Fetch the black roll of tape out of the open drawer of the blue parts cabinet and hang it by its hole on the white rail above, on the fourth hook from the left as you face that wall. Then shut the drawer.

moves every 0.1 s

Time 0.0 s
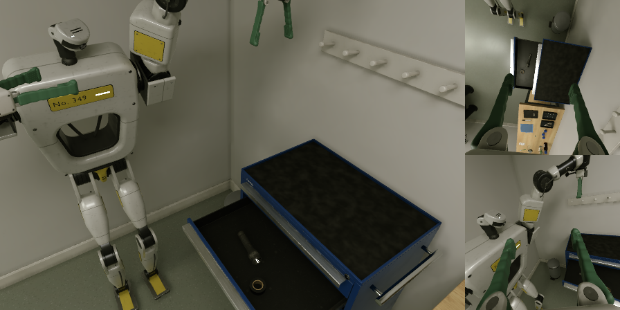C537 R395578431550510586587501450124e297620381 L531580509500600500584500555124e455543518

L500500500500500500470
L504506497502504501500
L510515493504510503500
L517527488507516505500
L523536484509522507500
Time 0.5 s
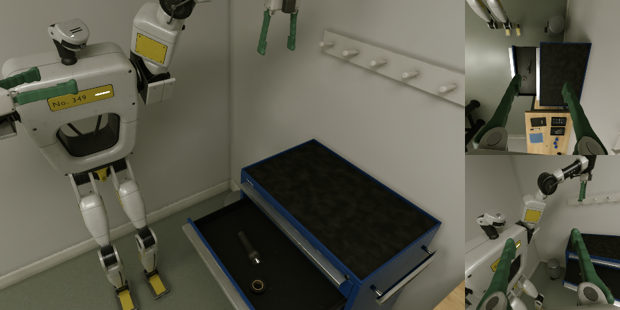C537 R395578431550510586587501450124e297620381 L534586506496600507591501542094e460547514

L526541481510526507500
L526542480511527507500
L523541480511527506500
L521541480511527506500
L520540479511527506500
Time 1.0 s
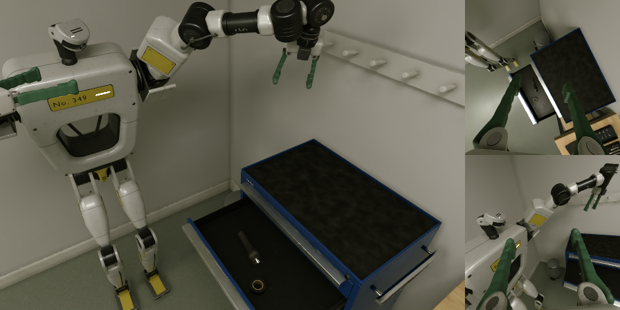C537 R395578431550510586587501450124e297620381 L549611494492594534599513489094e474566502

L519541479511527506500
L518541478511527507500
L516540477511526508500
L514539478511526508500e509535485
L512539479510526509500e506532489
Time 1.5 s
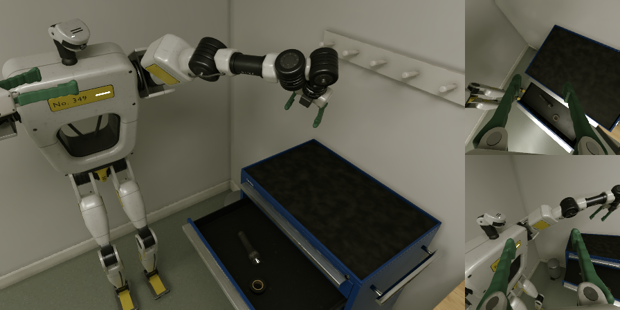C537 R396578431550510586587501450124e297620381 L558634482501583556577535447094e482588491

L509538478509526509500
L508538478509526510500
L507538477509527510500
L507540477509527510500
L505539477508527510500
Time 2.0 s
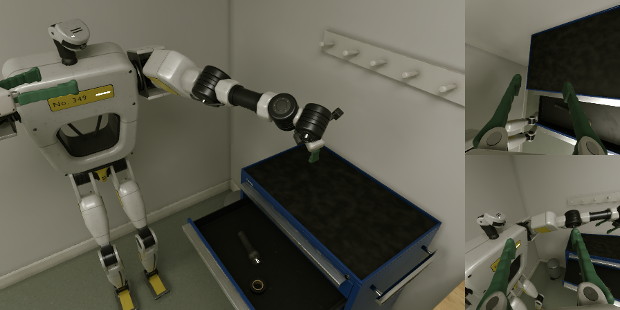C537 R396578431550510586587501450124e297620381 L562655470517573567534559427094e483608486

L504540477507526511500
L502540476506527511500
L502544475505527512500
L500544473503527512500
L500548473502527513500
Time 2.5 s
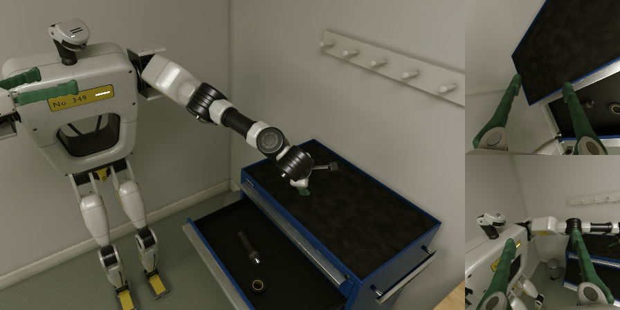C537 R395578431550510586587501450124e297620381 L563677458533571562486569429094e480620481

L497547472499527513500e494508495
L496551473497526513500e495505496
L492551472494525514500e494502495
L488553474491525515500e494501496
L486550475488523514500e493496496
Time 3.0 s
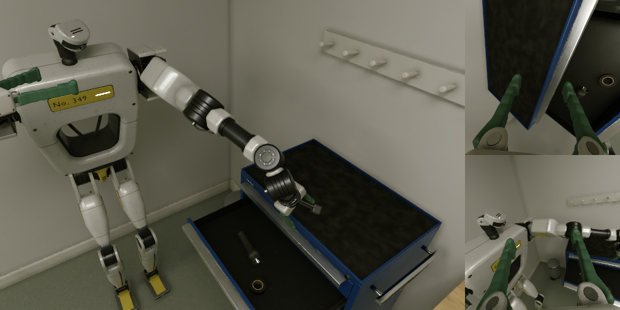C537 R395578431550510586587501450124e297620380 L558708441538586535433552446094e477624478

L482552478486521514500
L479552481484520514500
L477549483483519514500
L476544487483516512500
L475540491483513509500e491511494
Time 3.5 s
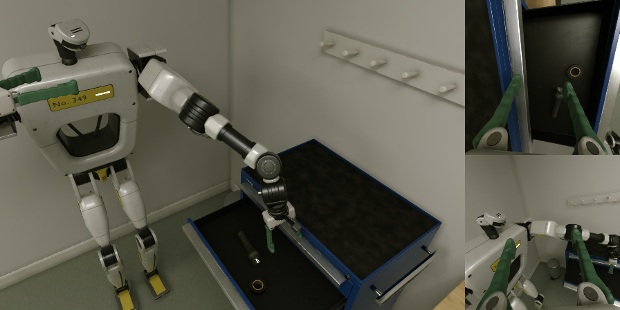C537 R396578431550510586587501450124e297620381 L546735432522598496409519464094e473626476

L475537493483512508500e492513496
L471540494482512507500
L467543496481512506500
L468539498482511503500e489525496
L471532499484509501500e488525497
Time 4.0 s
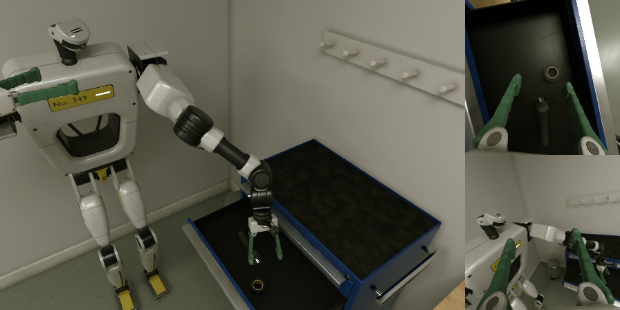C537 R396578431550510586587501450124e297620381 L530755430509593464402502481094e468636473

L477522499488506500500
L486513500492503500500
L492508501495502500500
L496504501
L498502500499501500500
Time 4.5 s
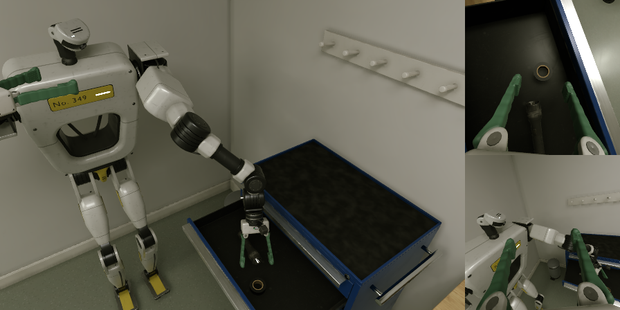C537 R396578431550510586587501450124e297620381 L523762430506587451401500487094e465642473

L499501499
hold
hold
L501507495e498510501
L502516489e498520504
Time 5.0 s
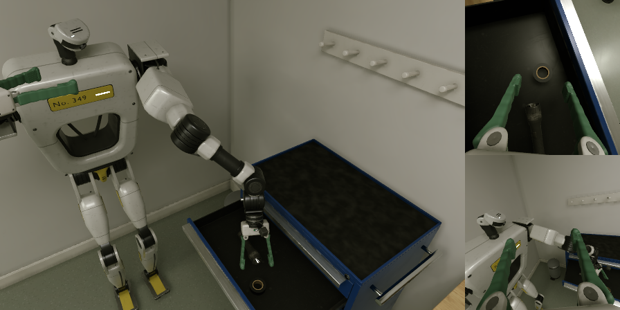C537 R395578431550510586587501450124e297620381 L523763429506587451401500488094e465644473

L502525485e503526509
L505527481e506530513
L504528482e506533516
L502527485e508530519
L502520488e509523518
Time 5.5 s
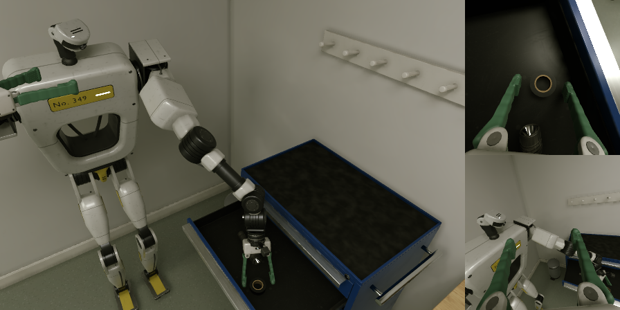C537 R396578431550510586587501450124e297620381 L524779420505587451401500488094e469661481

L501514492e506517514
L500507496e502509507
Le500502502
hold
hold
L501500500500500500460
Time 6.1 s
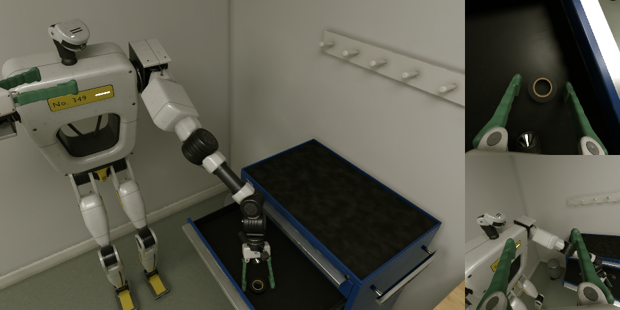C537 R395578431550510586587501450124e297620381 L524782418506587451401500488094e470665485

L501500500500500500460
L501500500500500500460
L500501500500500500460
L500501500500500500460
L500501500500500500460
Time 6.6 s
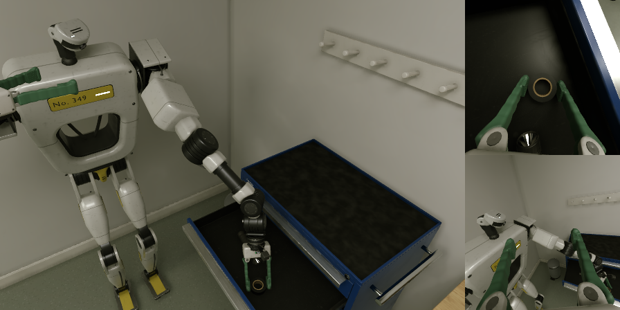C537 R395578431550510586587501450124e297620381 L524782418506587451401500488060e471665485

L500501500500500500490
L500501500500500500490
L500500500500500500490
L499491502
L499478504
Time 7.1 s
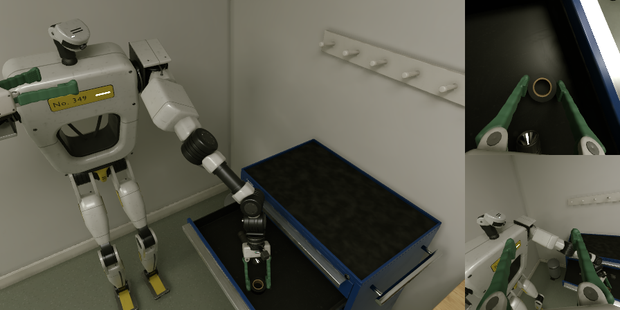C537 R396578431550510586587502450124e297620380 L524780419506587451401500488059e469664483

L503464505500500501500
L509456508501501502500
L516453510501502502500
L522454511502502501500
L525455512502502500500
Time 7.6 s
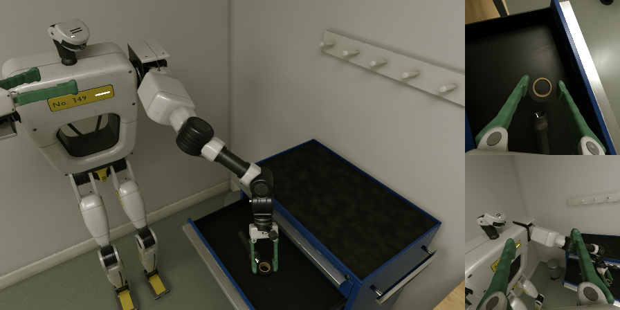C537 R395578431550510586587501450124e297620381 L531757423504587452401499489059e469647476

L526454512502502498500
L526455512503502497500
L526456512504501496500
L527457513504500495500e507472501
L529457514504500494500
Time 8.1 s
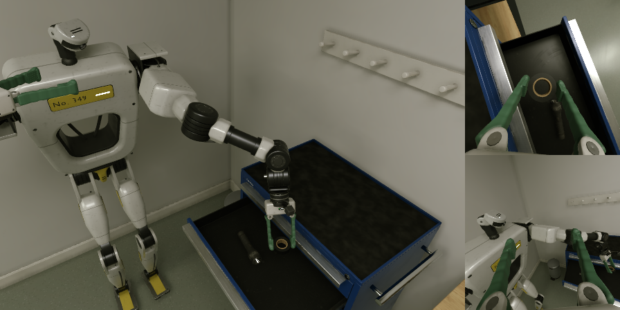C537 R395578431550510586587501450124e297620381 L545732430509590456401506492059e473632476

L530458515504500493500
L530460516504500492500
L531459516505500492500
L532459516505499492500
L532460517504499491500
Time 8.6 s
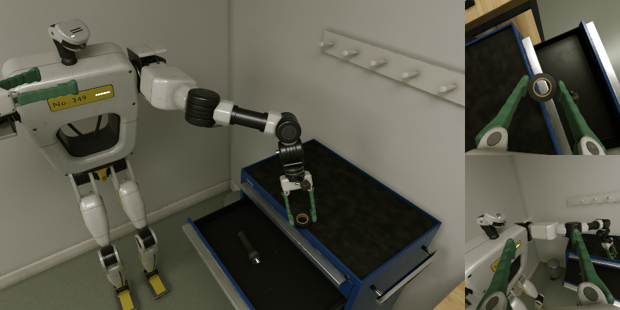C537 R395578431550510586587501450124e297620381 L561711438521591463402520493059e476621478

L532461518504499490500
L532461519505499490500
L532460519505499490500
L532461519505498490500
L532461518505498489500
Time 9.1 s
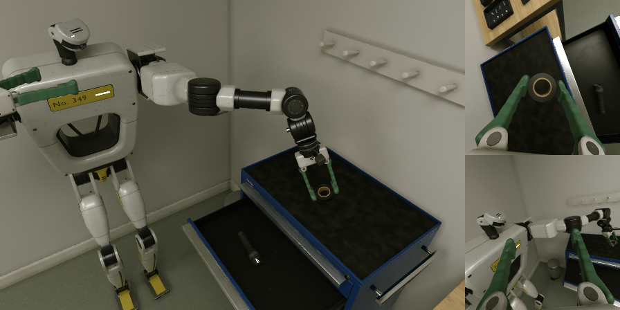C537 R395578431550510586587501450124e297620381 L580687450540588473408539493059e478612480

L532461519505498488500
L531460520504498488500e500484503
L531459520504498488500e501482504
L530459520505498488500e500485504
L530460521505498487500e498487502
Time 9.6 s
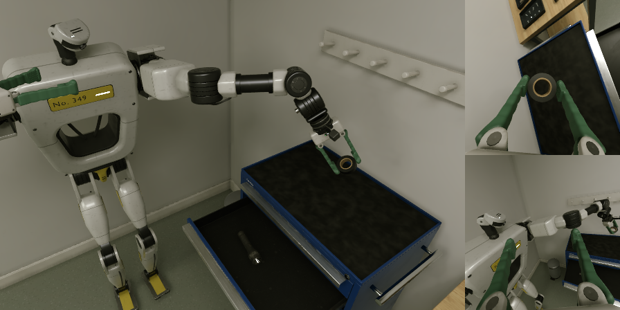C537 R395578431550510586587501450124e297620381 L597665461559579482419559495059e479604482

L530458520505498486500e497486502
L527459521505497486500e496487501
L527456520505497485500e495487500
L525457521505497485500e495489500
L524456522505497484500e495489499
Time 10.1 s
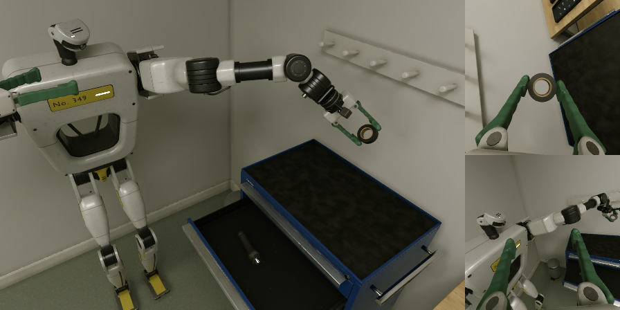C537 R395579431550510586587502450124e297620381 L613641473578562492438578498059e477597484

L524453521505497484500e495489501
L523458522505496484500e498495500
L522454523505496483500e498496500
L521456523505497483500e501507498
L519458521504498484500
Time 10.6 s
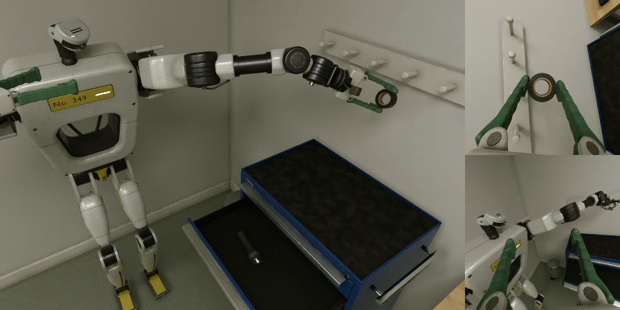C537 R395578431550510586587501450124e297620381 L625615486593536502464593504059e477594485

L516467518504498487500
L511474513503498490500
L507485508502499493500
L504492504
L502495502500500498500
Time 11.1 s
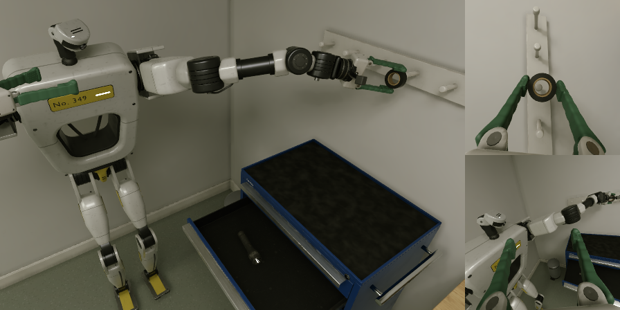C537 R396578431550510586587501450124e297620380 L631604492598520506479598508059e479597485

hold
hold
hold
L507500505
L514501510
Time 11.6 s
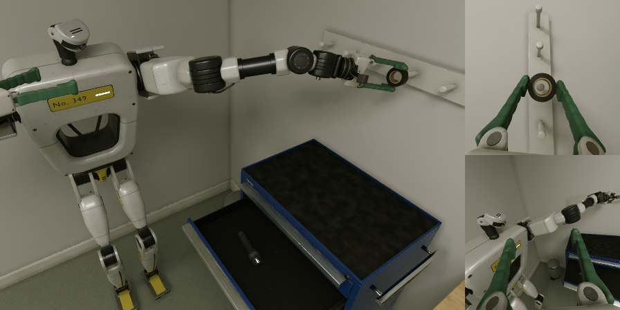C537 R395578431550510586587501450124e297620380 L633603494598519506480598508059e480597486

L519502513500500500500
L520502514
L520502513
L519503512
L519505513
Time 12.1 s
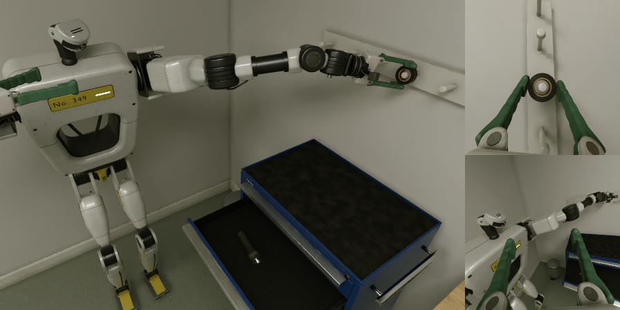C537 R395578431550510586587501450124e297620380 L644604501598519506480598508059e491599496

L518507512
L515508510
L511507507
L505504503
L501501500
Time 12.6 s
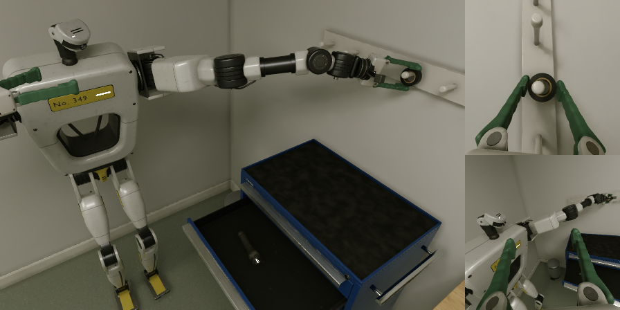C537 R396578431550510586587501450124e297620380 L650608505598519506480598508059e498602503

hold
hold
L499500500500500500540
L499500500500500500540
L498500499500500500540
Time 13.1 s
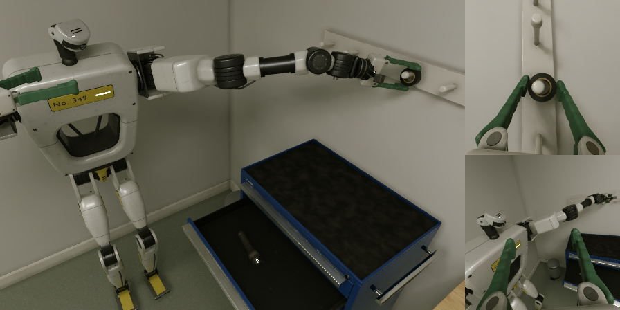C537 R396578431550510586587501450124e297620381 L650608505598519506480598508059e498602503

L497499497500500500540
L491498493500500500540
L484497489500500500540e484494482
L475495484500499500540e475492474
L469495480501500500537e469494469
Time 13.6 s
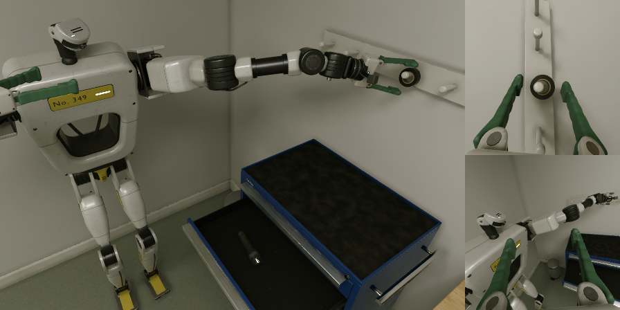C537 R396578431549510586587501450124e297620381 L641606499598519506481598508094e490599495

L470502476502505499500e469503469
L476507475503510496500e475508474
L484514480505514495500
L490519486506516495500
L491521489506517496500
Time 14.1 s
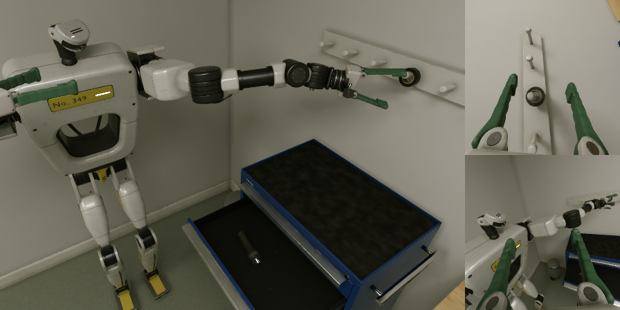C537 R395578431550510586587501450124e297620380 L630613488598512484491598520110e479604483

L487522489506517496500
L483522489507518497500
L481523489507518498500
L480524490507517498500
L478525490508517498500e504518501
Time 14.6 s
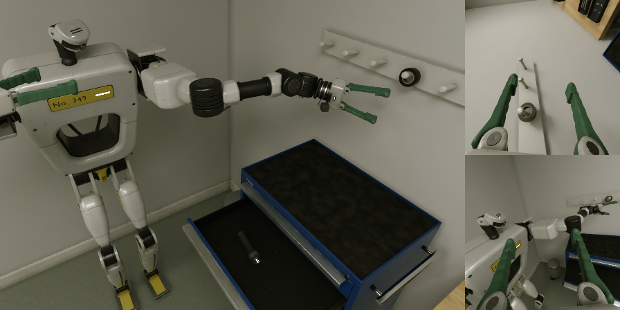C537 R395578431550510586587501450124e297620380 L620626482588512455505594533110e479614481

L476526490508517499500
L474526490509517500500
L471529489510517501500
L468529488511516502500
L466530487511515503500
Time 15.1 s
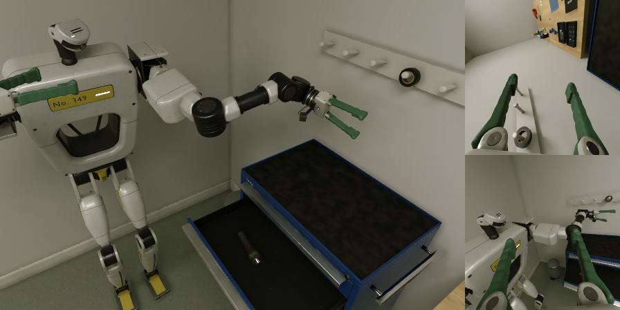C537 R396578431550510586587501450124e297620381 L604640476571523433516587547110e480633482

L464531487512514503500
L461531487513514503500
L459532485514513503500
L458533484514511503500
L457533483513510503500
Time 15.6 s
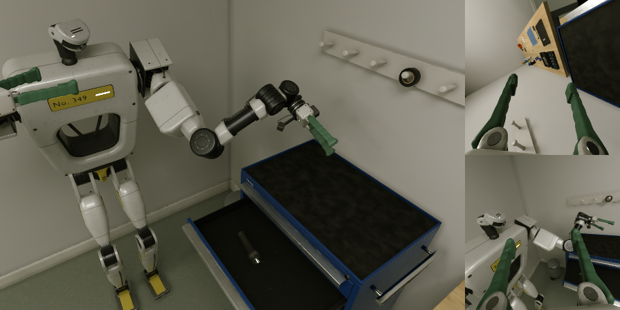C537 R396578431550510586587501450124e297620381 L581658467553545428524573564110e477666490

L457532483513508503500
L457532484513507503500
L457532484512507502500
L457531483511506502500
L457531483511505502500
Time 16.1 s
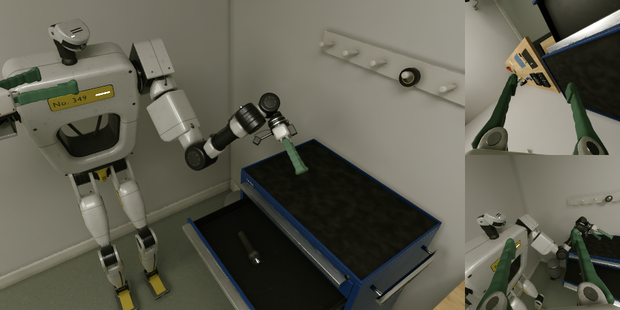C537 R396578431550510586587501450124e297620381 L557675458543563435529558576110e469690505

L458531483511505501500
L459531483510505501500e491522527
L459531483510505501500
L458531483510504500500
L458531483509504500500
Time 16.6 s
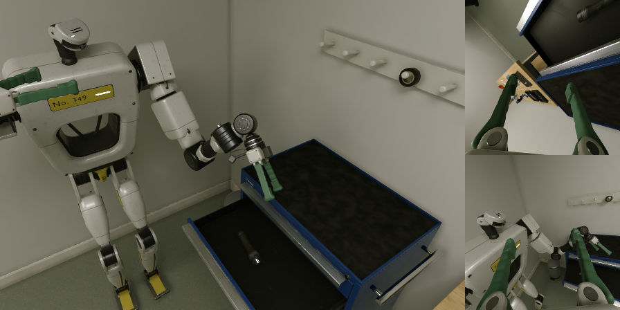C537 R396578431550510586587501450124e297620381 L533692448538575446535542584110e464702521

L458530484509504500500
L459531484509504500500
L459532483508504500500
L459531483507504500500
L460531484507504499500
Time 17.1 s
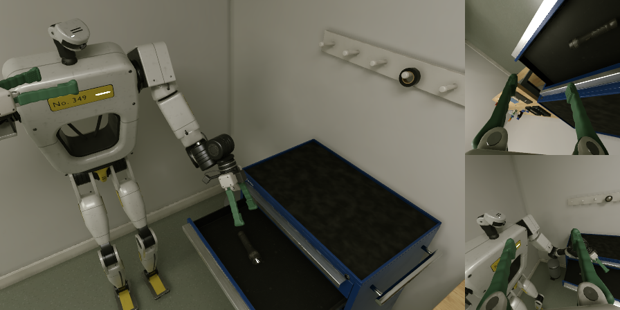C537 R396578431550510586587501450124e297620381 L510709439535583457541527587110e464706531

L460532484507504499500
L460533484507504499500
L460532484506504499500
L461532484506503499500
L461534484506503499500
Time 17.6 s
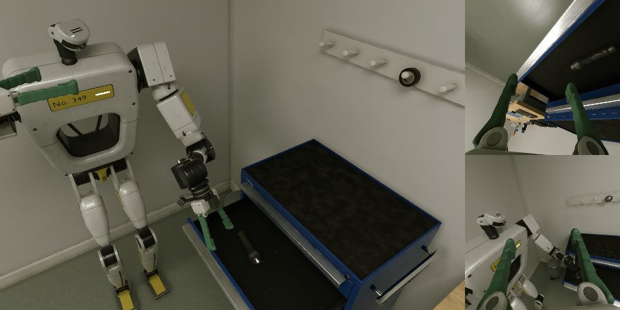C537 R395578431550510586587501450124e297620381 L488728430536587466547514587110e465706531

L461535485505504499500
L462535485504504499500
L463536486504503498500
L464538486504502498500
L466540487504502498500
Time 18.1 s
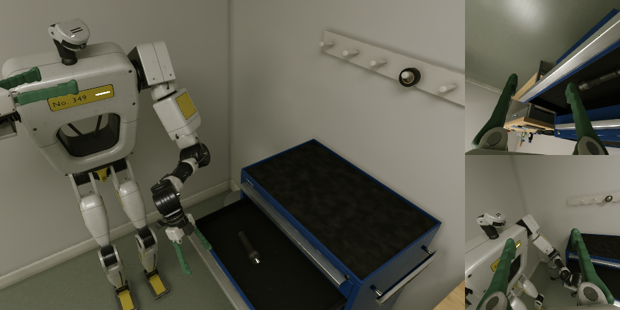C537 R396578431550510586587501450124e297620381 L468749422538588473552504586110e459706524

L469541487503502498500
L474543489502502498500
L480543492
L488536495500501500500
L495526498
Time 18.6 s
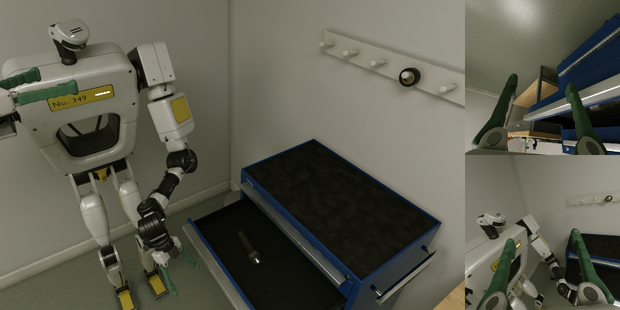C537 R395578431550510586587501450124e297620381 L457770417540588475554499584110e446709518

L499513499
L500504500500500501500
hold
L500500501
L501500502
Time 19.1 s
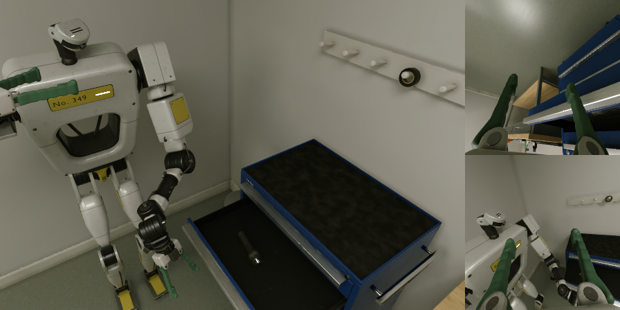C537 R395578431550510586587501450124e297620381 L457772417539588475554500584110e443710519

L508500506
L515500510
L518500512
L518500512
L519501513
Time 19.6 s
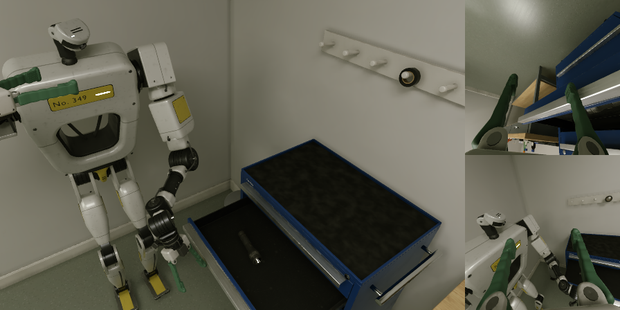C537 R396578431550510586587501450124e297620381 L463772422539588475554500584109e446711524

L525500516
L533501521
L538501525
L543501528
L545501528
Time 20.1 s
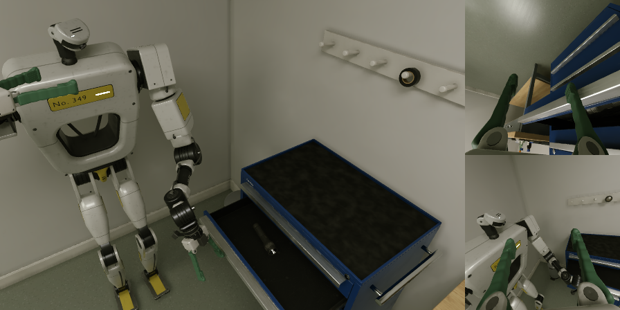C537 R395578431550510586587501450124e297620381 L483772434539588475554500584109e450714537

L545501529
L545500529
L545501529
L545501529
L543501528
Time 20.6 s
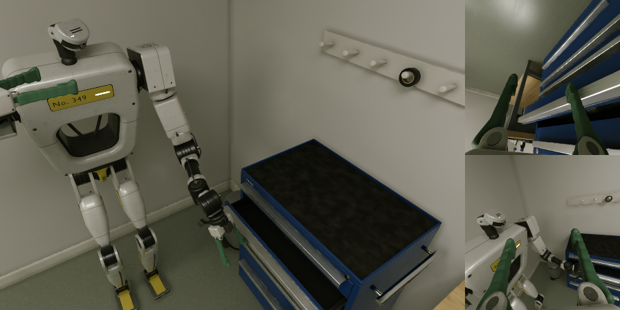C537 R395578431550510586587501450124e297620381 L506772450539588474554500584109e447717548

L541500526
L535500522
L528500518
L521500513
L516500510
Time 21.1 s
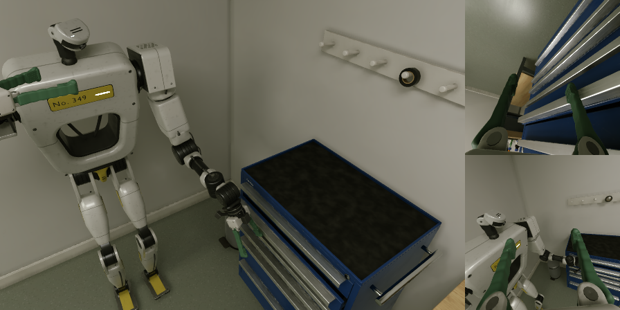C537 R395578431550510586587501450124e297620381 L521772460539588474554500584109e445717549

L511500508
L509500506
L507500505
L505500503
hold
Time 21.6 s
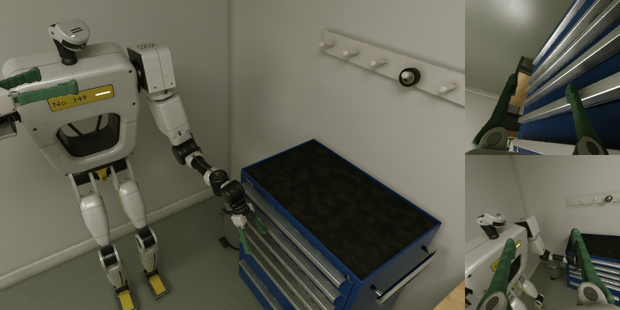C537 R395578431550510586587501450124e297620381 L525772462539588475554500584110e445717549

L500500500
hold
hold
L492500495
L482499489
L472493486
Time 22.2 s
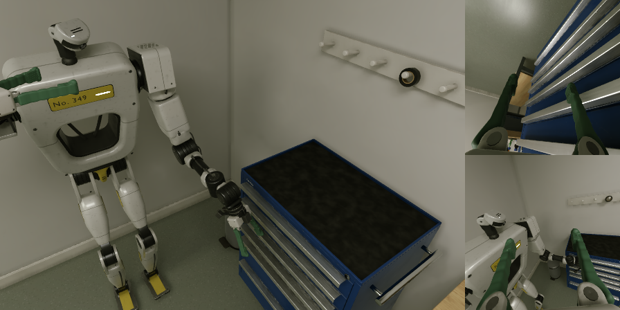C537 R396578431550510586587501450124e297620381 L521772460539588475554500584110e445717550

L467487486
L467483488
L470482491
L477485494
L485490496
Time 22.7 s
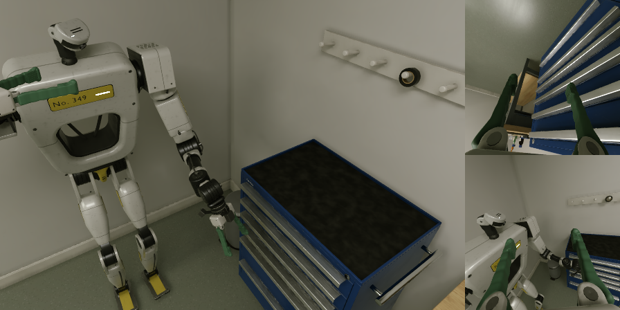C537 R395578431550510586587501450124e297620381 L504763454540588475553500585110e449716553

L493495497
L497499499
L499500500
hold
hold
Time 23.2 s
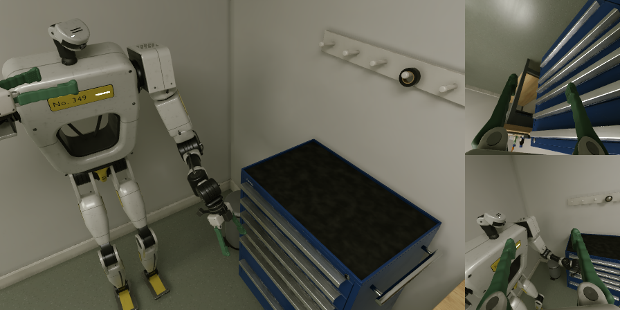C537 R395578431550510586587501450124e297620381 L503762454540588475554500584110e449716553

hold
hold
hold
hold
hold
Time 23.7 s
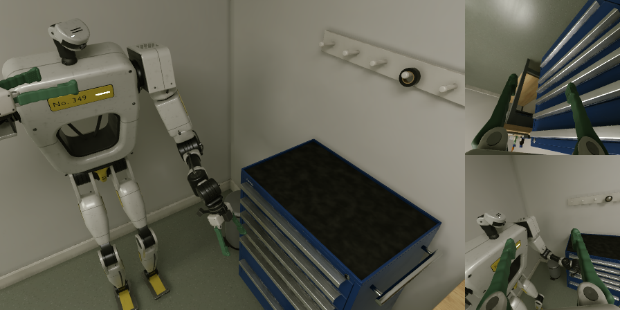C537 R395578431550510586587501450124e297620381 L503763454539588475554500584110e449716553

done
